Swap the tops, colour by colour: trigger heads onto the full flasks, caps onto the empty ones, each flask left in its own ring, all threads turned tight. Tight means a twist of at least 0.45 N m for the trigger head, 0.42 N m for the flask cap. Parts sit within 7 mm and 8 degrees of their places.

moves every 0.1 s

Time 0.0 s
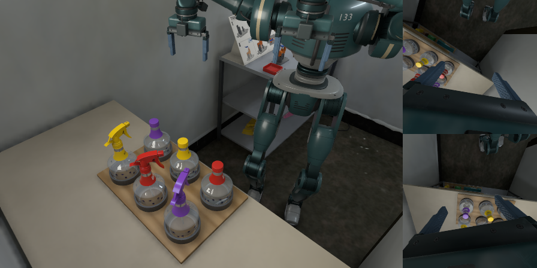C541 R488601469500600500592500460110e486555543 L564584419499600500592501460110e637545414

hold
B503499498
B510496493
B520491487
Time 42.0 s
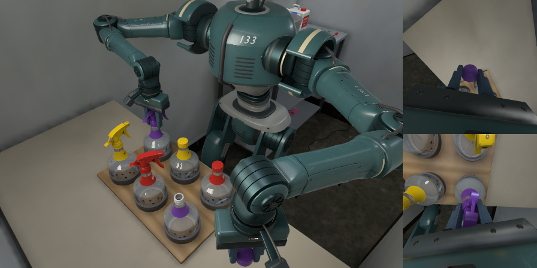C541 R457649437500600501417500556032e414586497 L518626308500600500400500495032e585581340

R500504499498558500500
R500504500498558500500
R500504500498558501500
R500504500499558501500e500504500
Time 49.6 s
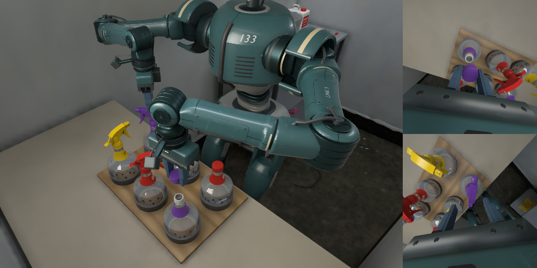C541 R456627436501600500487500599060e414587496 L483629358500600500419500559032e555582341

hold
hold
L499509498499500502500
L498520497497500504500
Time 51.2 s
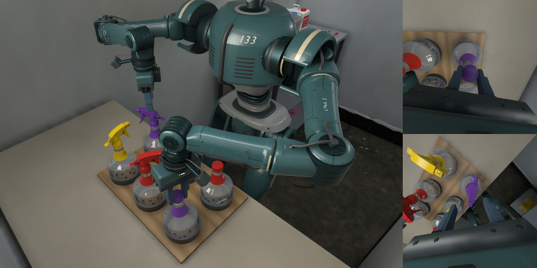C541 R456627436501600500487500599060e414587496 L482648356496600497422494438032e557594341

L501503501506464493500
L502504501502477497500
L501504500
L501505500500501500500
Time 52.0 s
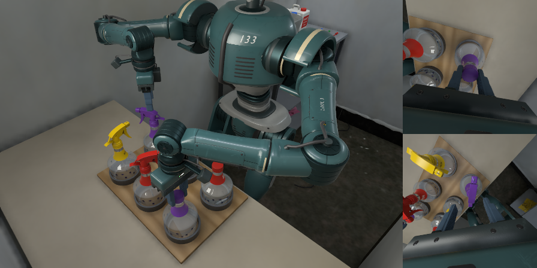C541 R456627436501600500487500599060e414587496 L482648357500600500431500428032e555594341

L501506499500559500500
L501506499499560500500
L501506498499559500500
L500506498499559500500
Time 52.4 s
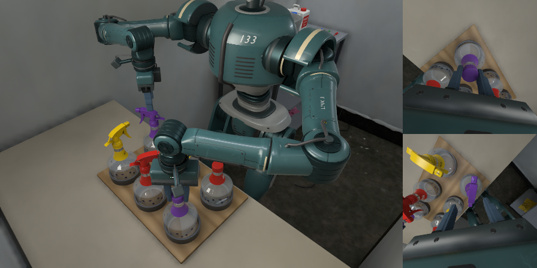C541 R456627436501600500487500599060e414587496 L482648357500600501401500516032e555593341

L500506498499559500500
L500506498499560500500
L499506498499560501500
L499506498500559501500
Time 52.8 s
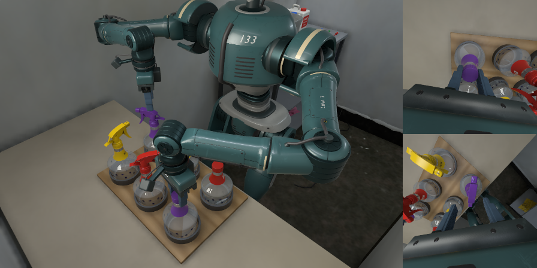C541 R456627436501600500487500599060e414587496 L483649357500600501448500585032e555592341

L499506499500559501500
L499506499500559501500e499496500
L498506499500560501500
L498506499500560502500
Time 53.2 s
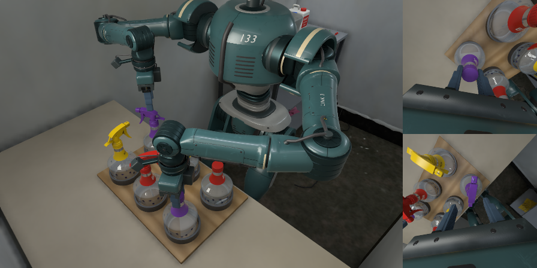C541 R456627436501600500487500599060e414587496 L483649356501600500520499598032e555590341

L499506500500560502500
L499506500501559501500
L498505500501559501500
L499505500501560501500
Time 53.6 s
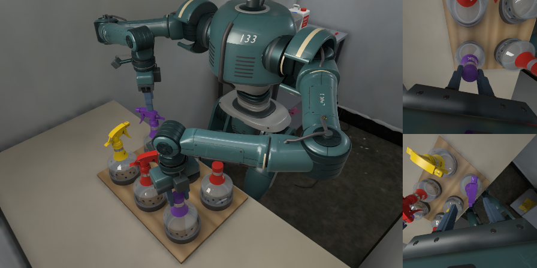C541 R456627436501600500487500599060e414587496 L483649356501600500592499539032e555590341

L499505501501560501500
L499505501501559501500
L499505501501559501500
L500505501501560501500
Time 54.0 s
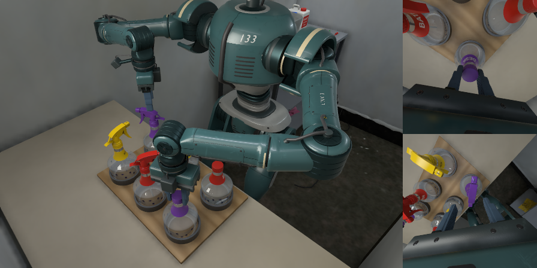C541 R456627436501600500487500599060e414587496 L482649356500600499589499455032e555589341

L500505501501560500500
L500505500501560500500e499498500
R500500500 L500505500501559500500e499498500
L501505500501556500500e499499500
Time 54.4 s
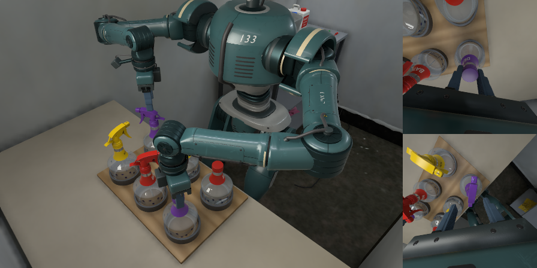C541 R456627436501600500487500599060e414587496 L482649356500600499534499406032e555588341

L501505500501538500500
L501505500501518499512
L501505500501507499500
hold
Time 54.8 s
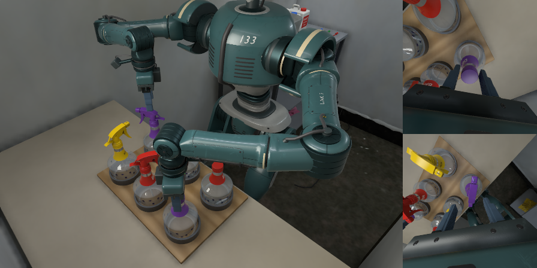C541 R456627436501600500487500599060e414587496 L482651356501600500499500400044e554588341

L500500500
L500499500500496500500
L500498500500476500500
L500497500500454500500
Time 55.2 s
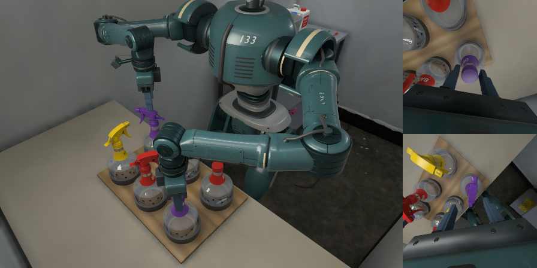C541 R456627436501600500487500599060e414587496 L482650356500600500514500401044e555588341

L500498500499443500500
L500499500499441500500
L500500500500441500500
L500500500500440500500
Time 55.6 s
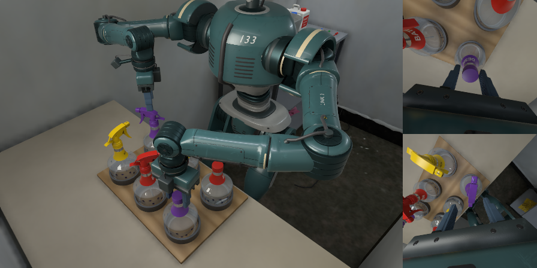C541 R456627436501600500487500599060e414587496 L482649356500600500589500455044e555589341

L500500500500440500500e500500500
L500500500500441500500
L500500500500441500500
L500501500500441500500
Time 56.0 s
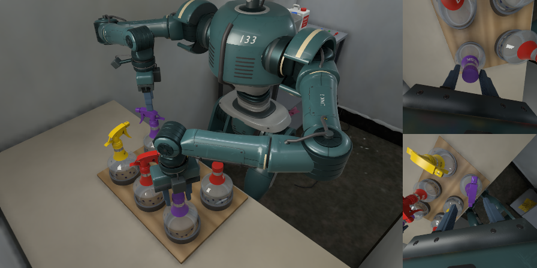C541 R456627436501600500487500599060e414587496 L482649356500600500591500541044e555590341

L500500500500441500500
L500500500500443499500
L500500500500453499500
L500500500500466500460e499498500
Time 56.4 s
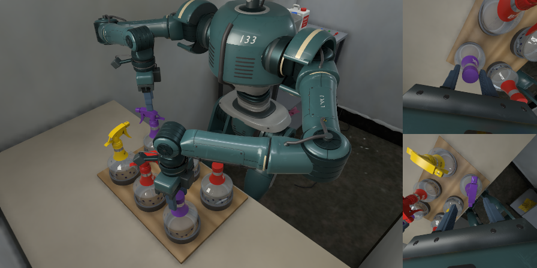C541 R456627436501600500487500599060e414587496 L482649356500600500544500590044e555591341

L500500500500481500460
L500500500500494500460
hold
L500501500500502500500
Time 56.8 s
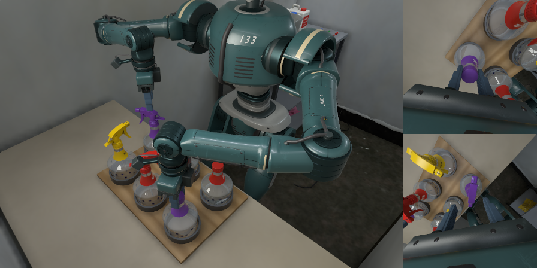C541 R456627436501600500487500599060e414587496 L482649356500600500528500596032e555590341

L500503500500508500500
L500505500500517500500
L500506500500533500500
L500507499500547500500
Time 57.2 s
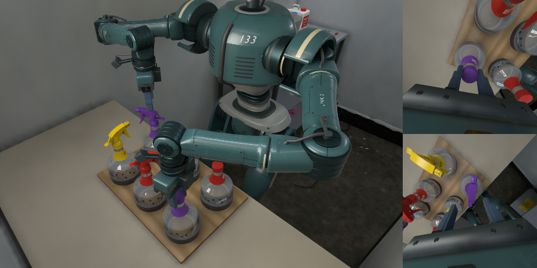C541 R456627436501600500487500599060e414587496 L482650357500600500553500585032e555590341

L500509499500554501500
L500512499501555501500
L500515499501555500500
L500517499500555500500
